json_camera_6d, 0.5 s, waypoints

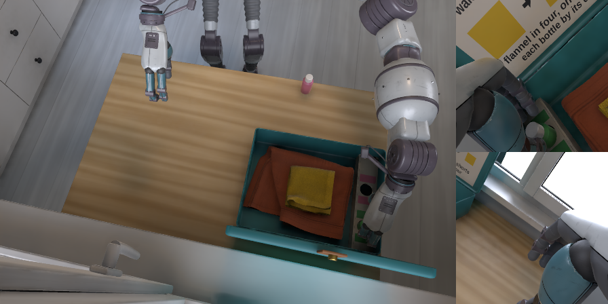R -181 -193 1020, 2 53 85, -13 84 -53, 65, tips 21 16 153, 30 101 155, 6 101 155. L 391 197 996, 13 41 90, 37 -86 34, 35, tips 21 -30 153, 30 -86 155, 6 -86 154. Camera 1873, -4 -37 -93
{"right": {"position": [-0.181, -0.193, 1.020], "rotation": [0.991, 0.103, -0.083, -0.132, 0.839, -0.528], "gripper": 0.065, "thumb": [0.021, 0.016, 0.153], "index": [0.030, 0.101, 0.155], "middle": [0.006, 0.101, 0.155]}, "left": {"position": [0.391, 0.197, 0.996], "rotation": [-0.919, -0.293, 0.265, 0.373, -0.863, 0.342], "gripper": 0.035, "thumb": [0.021, -0.030, 0.153], "index": [0.030, -0.086, 0.155], "middle": [0.006, -0.086, 0.154]}}

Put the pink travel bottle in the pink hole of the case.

{"right": {"position": [-0.182, -0.193, 1.020], "rotation": [0.991, 0.103, -0.083, -0.132, 0.839, -0.528], "gripper": 0.065, "thumb": [0.021, 0.015, 0.153], "index": [0.030, 0.101, 0.155], "middle": [0.006, 0.101, 0.155]}, "left": {"position": [0.389, 0.179, 0.958], "rotation": [-0.919, -0.293, 0.265, 0.373, -0.863, 0.341], "gripper": 0.046, "thumb": [0.021, -0.024, 0.153], "index": [0.030, -0.091, 0.155], "middle": [0.006, -0.091, 0.154]}}
